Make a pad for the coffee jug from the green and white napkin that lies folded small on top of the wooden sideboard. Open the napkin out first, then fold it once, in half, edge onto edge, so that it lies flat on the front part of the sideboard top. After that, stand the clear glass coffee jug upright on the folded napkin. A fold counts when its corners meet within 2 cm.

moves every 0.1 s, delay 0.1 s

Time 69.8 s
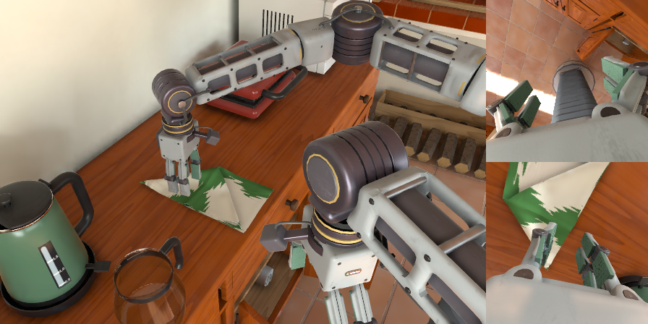C540 R469659424499600501455501411047e563586460 L526619323500600501475499597112e581571238

R520496484499533500500e503495503
R520496483499534500495
R520497483500534500500
R519498483500534500500
R519499483500534499495
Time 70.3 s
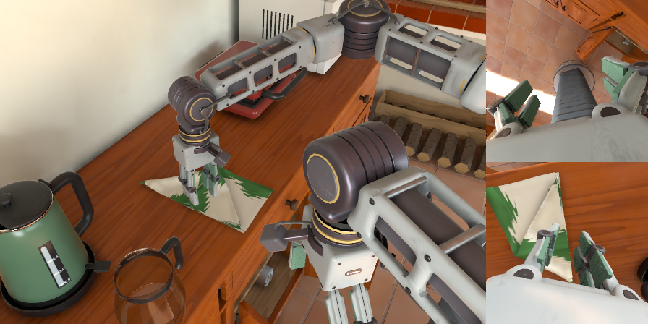C540 R479659415499600500411500454036e566585464 L526619323500600501475499597112e581571238

R519501484499535499500
R519503484500535500495
R519506484500534500500
R518507484500534500500e499499499
R518507484500534500496e498498498
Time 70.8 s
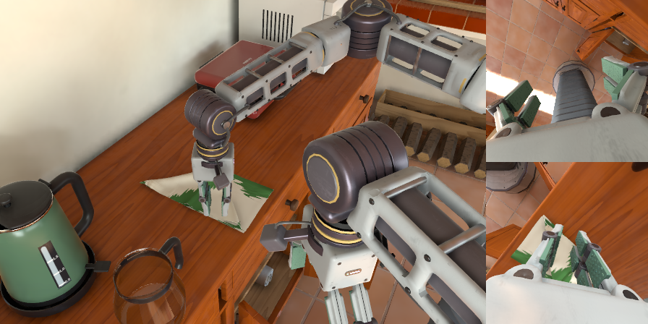C540 R488662406500600500401500516026e568585466 L526619323500600501475499597112e581571238

R517506485500531500500e498499498
R514506488500525500500
R508502494499514500500
hold
R501498500500501500500
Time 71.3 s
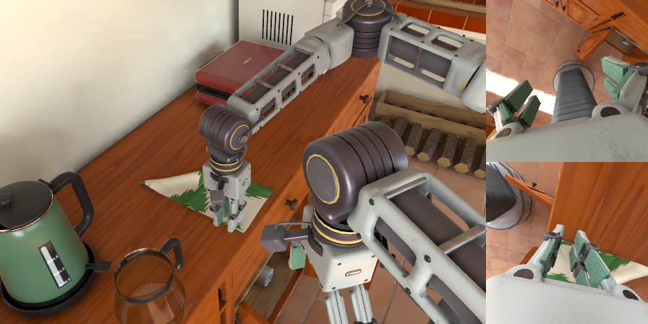C540 R493665402500600499413500550022e569585466 L526619323500600501475499597112e581571238

hold
hold
R506499501500486500510
R509500502500471500519
R511500503500466500500
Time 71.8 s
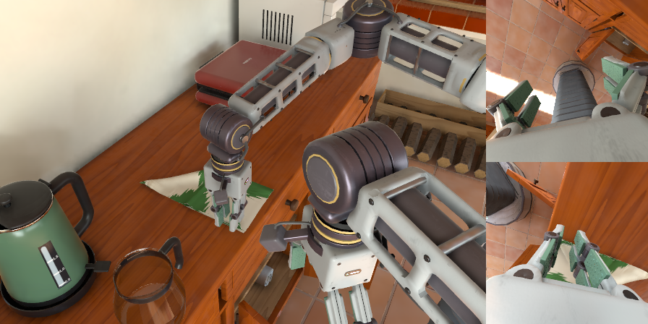C540 R495665402500600500405500532030e570586467 L526619323500600501475499597112e581571238

R511500502500466500520
R510500502500466500500
R509502502500468500500e502498501
R507507501500480500500e499499499
R503512500
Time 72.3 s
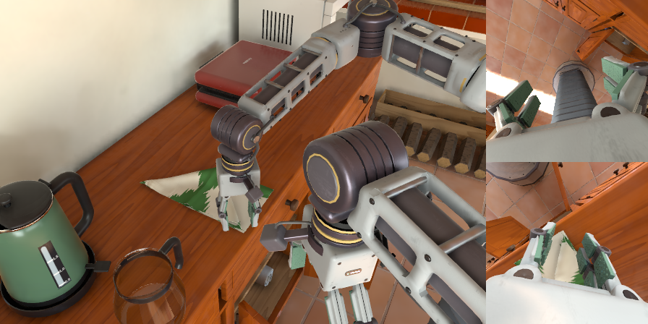C540 R499667403500600500403500477050e573587469 L526619323500600501475499597112e581572238

R502514500
R502514500
R501509499500500500500
R501506499
hold
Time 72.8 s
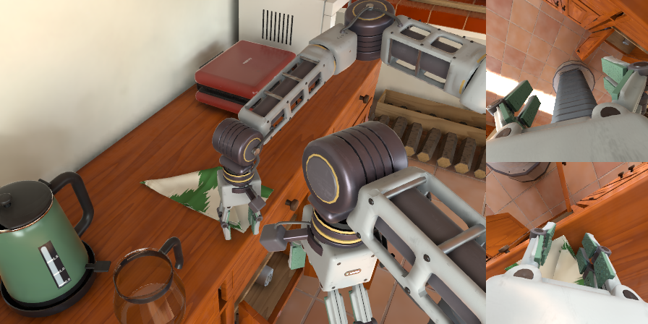C540 R499674403501600500403500476050e571588468 L526619323500600501475499597112e581571238

hold
R501498500
hold
hold
hold
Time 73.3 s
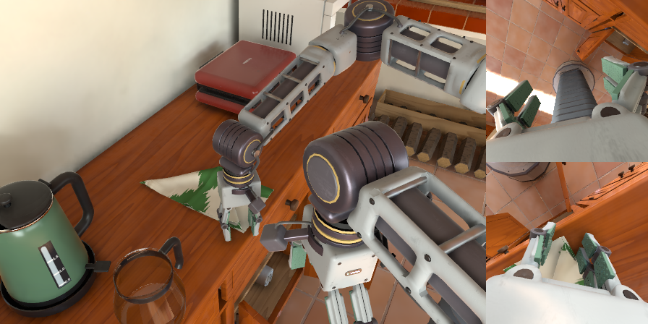C540 R499675404500600499403500476050e571588469 L526619323500600501475499597112e581571238

R502498499500500500460
R502499499500500500460
R501499499500500500460
R501498500500500500460
hold
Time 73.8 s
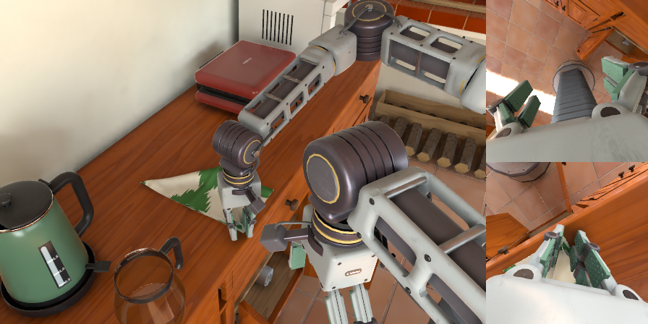C540 R499675403501600499403501476002e571588468 L526619323500600501475499597112e581571238

hold
R501498499
hold
hold
hold
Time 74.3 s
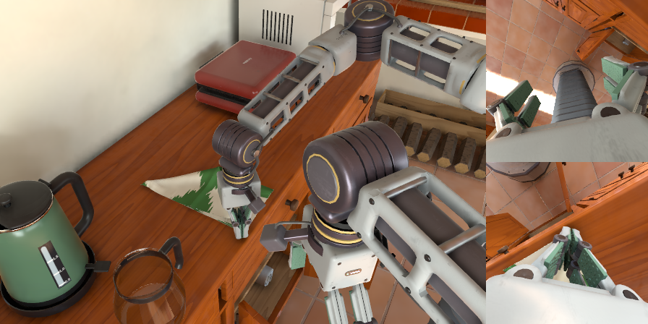C540 R499675403501600499403501476001e571588468 L526619323500600501475499597112e581571238

R501492500
R501486502
R501480503
R501480503
R501486501
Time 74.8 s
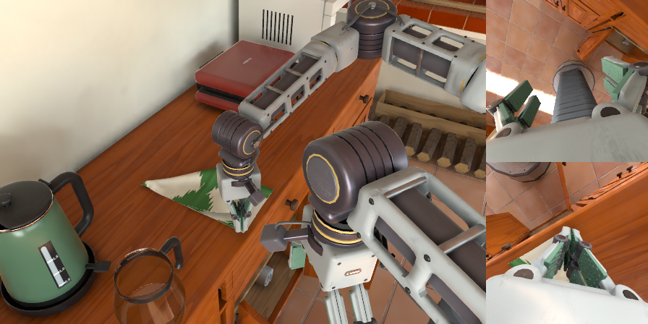C540 R499668405500600499403500476001e573588470 L526619323500600501475499597112e581571238

hold
hold
hold
R501495501
R501479506500497500500
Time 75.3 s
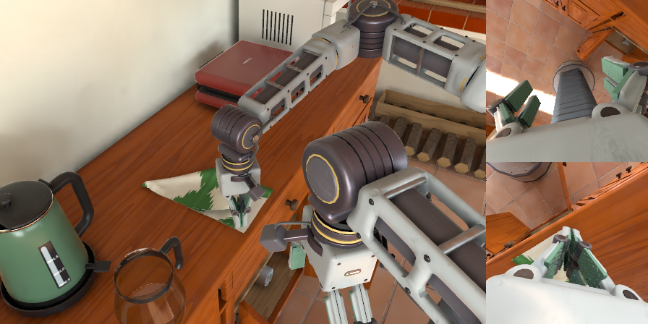C540 R499667405501600499403501476001e573587470 L526619323500600501475499597112e581571238

R501461512500492500500
R500456517501483501500
R500460521501475501500
R498465525501471500500
R496467528501471500500
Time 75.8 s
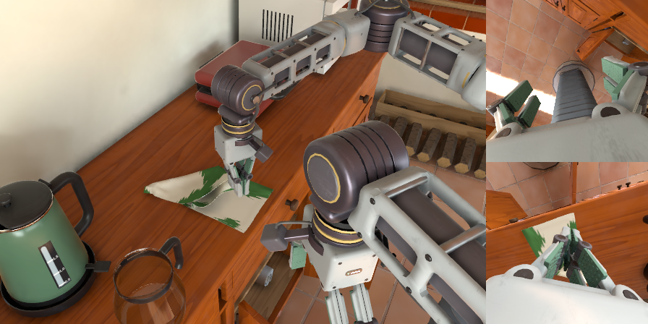C540 R498647415499600500416499445001e580586475 L526619323500600501475499597112e581571238

R496469532502471500500e509495505
R495471535502470500500
R494475537502470500500
R493479539502470500500
R493482541502471500500
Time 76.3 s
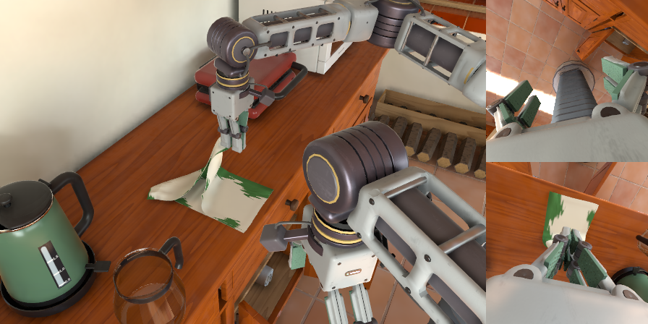C540 R495634435498600502457501410001e586586478 L526619323500600501475499597112e581571238

R492485542502471500500
R491489543502471500500
R491492543502472500500
R491495543502472500500
R490499543502471500500
